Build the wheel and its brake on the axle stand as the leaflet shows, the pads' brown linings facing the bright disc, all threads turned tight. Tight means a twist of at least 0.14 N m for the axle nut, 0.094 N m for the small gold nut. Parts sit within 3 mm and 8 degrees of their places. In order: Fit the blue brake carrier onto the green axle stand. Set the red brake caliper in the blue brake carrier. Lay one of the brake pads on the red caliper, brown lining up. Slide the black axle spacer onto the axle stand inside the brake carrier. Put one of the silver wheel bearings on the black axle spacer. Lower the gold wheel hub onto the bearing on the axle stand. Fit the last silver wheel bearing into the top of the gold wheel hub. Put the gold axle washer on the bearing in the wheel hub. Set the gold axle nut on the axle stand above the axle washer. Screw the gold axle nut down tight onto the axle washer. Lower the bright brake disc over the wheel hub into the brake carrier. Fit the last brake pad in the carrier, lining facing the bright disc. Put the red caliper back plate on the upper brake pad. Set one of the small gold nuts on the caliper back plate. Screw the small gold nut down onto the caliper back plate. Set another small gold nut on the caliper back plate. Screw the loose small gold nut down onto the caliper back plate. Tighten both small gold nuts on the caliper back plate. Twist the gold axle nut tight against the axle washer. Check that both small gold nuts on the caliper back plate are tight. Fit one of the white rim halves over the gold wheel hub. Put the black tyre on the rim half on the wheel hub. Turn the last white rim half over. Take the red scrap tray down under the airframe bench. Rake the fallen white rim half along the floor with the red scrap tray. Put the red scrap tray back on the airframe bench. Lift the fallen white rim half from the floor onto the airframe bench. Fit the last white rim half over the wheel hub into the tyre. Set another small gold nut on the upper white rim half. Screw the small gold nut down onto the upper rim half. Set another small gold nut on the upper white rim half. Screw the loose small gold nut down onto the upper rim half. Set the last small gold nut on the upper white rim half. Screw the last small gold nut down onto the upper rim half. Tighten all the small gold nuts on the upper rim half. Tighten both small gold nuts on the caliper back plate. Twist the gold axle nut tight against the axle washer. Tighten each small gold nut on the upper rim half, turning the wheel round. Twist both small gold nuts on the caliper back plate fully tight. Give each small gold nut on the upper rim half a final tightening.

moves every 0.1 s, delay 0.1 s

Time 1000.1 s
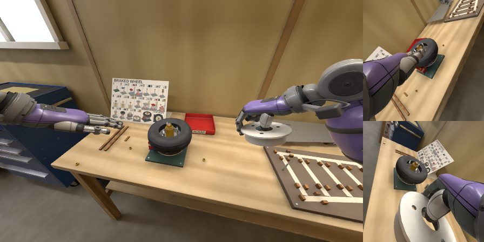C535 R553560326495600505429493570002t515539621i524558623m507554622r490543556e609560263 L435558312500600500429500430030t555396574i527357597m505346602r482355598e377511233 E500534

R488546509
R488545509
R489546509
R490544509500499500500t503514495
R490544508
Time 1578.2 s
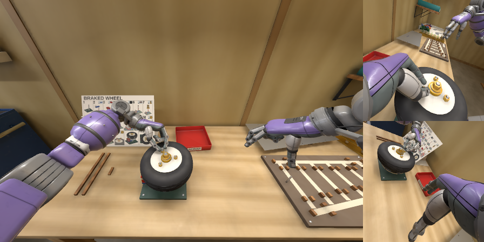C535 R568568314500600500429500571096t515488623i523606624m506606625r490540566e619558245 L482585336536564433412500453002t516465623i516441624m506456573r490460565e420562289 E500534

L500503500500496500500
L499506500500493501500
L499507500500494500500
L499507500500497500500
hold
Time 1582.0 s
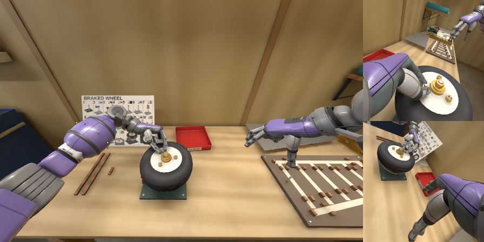C535 R568568314500600500429500571096t515488623i523606624m506606625r490540566e619558245 L482588336544565437418501443000t517464624i517443625m506455564r490457557e416565285 E500534

L496503496
L495503495
L495503494499499500500
L495503493
L495503493
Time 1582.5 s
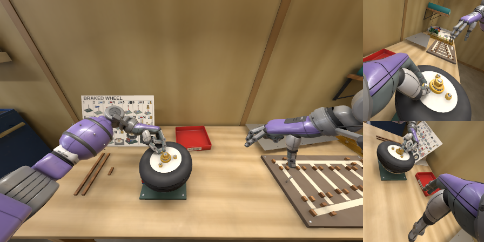C535 R568568314500600500429500571096t515488623i523606624m506606625r490540566e619558245 L480587335545565439419501441000t517463623i516441625m506455563r490457556e413566283 E500534

L496503495t499482491i506531483
L495505497500499501500t497485492i505524487
L495508497
Lt491509505i499497503m500502512r500503510
Lt491508505
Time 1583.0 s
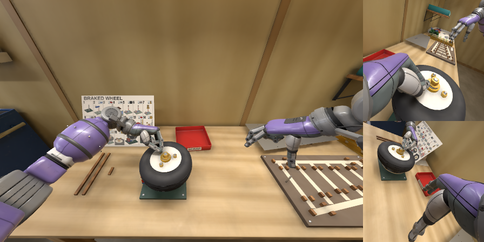C535 R568568314500600500429500571096t515488623i523606624m506606625r490540566e619558245 L480586333546565439420502441000t524451619i517450623m506455563r490457556e411566281 E500534

Lt491505504i500500501
Lt492502501i500503499m500499502
Lt495487495i502516494m500499498r500500499
Lm500500497r500500497
Lt496495498i501505499m500500497
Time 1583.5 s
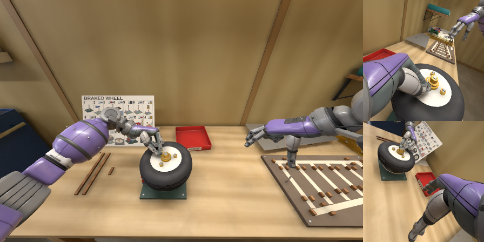C535 R568568314500600500429500571096t515488623i523606624m506606625r490540566e619558245 L479587332546565439419501441000t520459624i517450625m506456574r490460565e411566281 E500534

L500501501500500500500t496497498i501502499m500500497r500500497
Lm500500497r500500497
Lt496497499i500499500r500499498
Lt496495499i499500500m499500500r500499500
Lm500500501r500500501
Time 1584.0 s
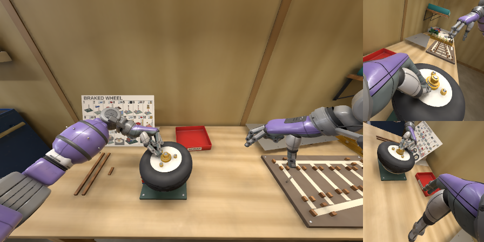C535 R568568314500600500429500571096t515488623i523606624m506606625r490540566e619558245 L479587332546565439419501441000t519462625i517451625m506456569r490459561e411566280 E500534

L500500501t497496498i500499500r500500502
Lt497496498i500500499m500500501
hold
Lt497498499i500498501
Lt497504500i499490502m500500502r500500502
Lt497511499i498481502m500500504r500501503
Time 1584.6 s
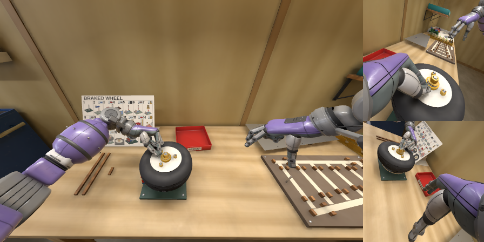C535 R568568314500600500429500571096t515488623i523606624m506606625r490540566e619558245 L479587332546565439419501441000t519462624i517451625m506456570r490459563e411566280 E500534

Lt498512500i498480502
Lt499508500i497479500
Li497482499
Lt499500500i497487499
Lt500499500i498492499
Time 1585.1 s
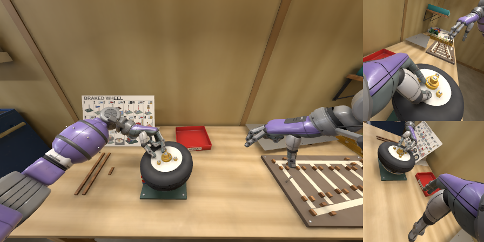C535 R568568314500600500429500571096t515488623i523606624m506606625r490540566e619558245 L479587332546565439419502441014t515473624i516434625m506456574r490460565e411566280 E500534

Lt500499500i499497500
Lt500499500i501504501
Li501506501
hold
hold
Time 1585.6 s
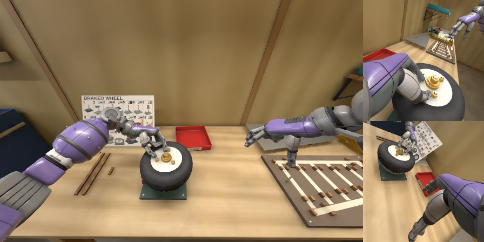C535 R568568314500600500429500571096t515488623i523606624m506606625r490540566e619558245 L479587332546565439419501441014t515472624i515430625m506456574r490460565e411566280 E500534

hold
hold
Lt500499500
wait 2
L499494500i500499500
L499488499500498500500t500494499i500505499m500500499r500500499
L499488497500491500500t500499500i500499500m500500501r500500501
L498494495500484500500t500494499i500506499m500500499r500500499
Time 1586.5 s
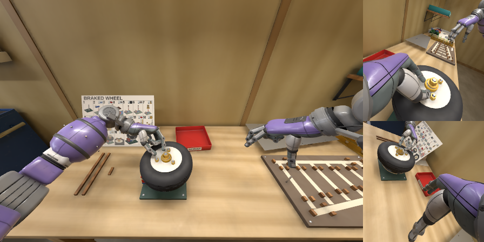C535 R568568314500600500429500571096t515488623i523606624m506606625r490540566e619558245 L479584332547565440421501439009t515469624i515434625m506457574r490460565e410566280 E500534

L497497494499481500500t499503501i499498501m500500501r500500501
L497499493499480499500t500499500i500501500m500500499
L498499493500480500500t500504501i500497501m500500501
L498500493500480500500
L498499494500480500500
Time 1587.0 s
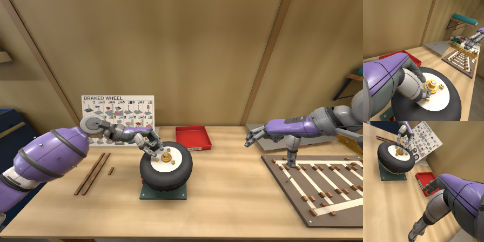C535 R568568314500600500429500571096t515488623i523606624m506606625r490540566e619558245 L479583329565565460446501416010t515469624i515433626m506457574r490460566e398567267 E500534

L498500494499480500500
L498500493499480500500t500501500
L498500492500480500500
L499499493500481500500
L499499493499481499500
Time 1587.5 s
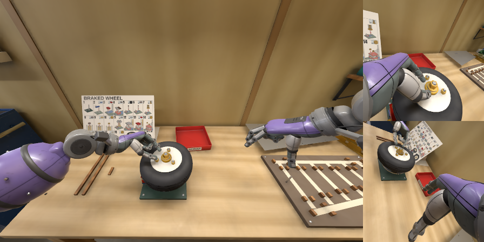C535 R568568314500600500429500571096t515488623i523606624m506606625r490540566e619558245 L478582327575565485480500402012t515471624i515432626m506457574r490460566e388562255 E500534

L499501493499480499500
L499502493500481500500
L500506496500486500500
L500509498500491500500e502508495
L500508500
